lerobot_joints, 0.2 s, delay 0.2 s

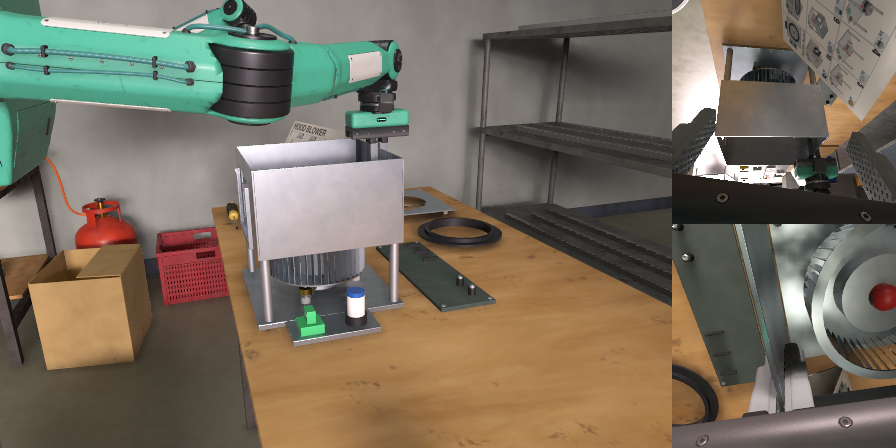R joints 82 13 -81 62 -100 92 138, 729 -57 223, 0 0 -100, -100 0 0, 3. L joints 71 68 -53 101 113 -83 -59, 575 337 383, 14 -59 -79, 99 1 16, 110. Torso joints 708. Base. Camera 385 -984 439, 26 92 -30, 96 -28 -3
{"right_j1.pos": 82.5, "right_j2.pos": 13.2, "right_j3.pos": -81.2, "right_j4.pos": 62.1, "right_j5.pos": -99.8, "right_j6.pos": 92.4, "right_j7.pos": 138.2, "right_grip.pos": 3, "left_j1.pos": 70.7, "left_j2.pos": 68.1, "left_j3.pos": -52.6, "left_j4.pos": 101.1, "left_j5.pos": 112.8, "left_j6.pos": -83.2, "left_j7.pos": -59.2, "left_grip.pos": 100, "t1.pos": 708.3, "forward.pos": 0.0, "left.pos": 0.0, "turn_left.pos": 0.0}

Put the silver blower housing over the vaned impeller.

{"right_j1.pos": 78.0, "right_j2.pos": 11.8, "right_j3.pos": -82.9, "right_j4.pos": 58.0, "right_j5.pos": -101.0, "right_j6.pos": 88.7, "right_j7.pos": 135.9, "right_grip.pos": 0, "left_j1.pos": 70.6, "left_j2.pos": 68.2, "left_j3.pos": -52.6, "left_j4.pos": 101.2, "left_j5.pos": 112.8, "left_j6.pos": -83.1, "left_j7.pos": -59.2, "left_grip.pos": 100, "t1.pos": 708.6, "forward.pos": 0.0, "left.pos": -0.1, "turn_left.pos": 0.0}
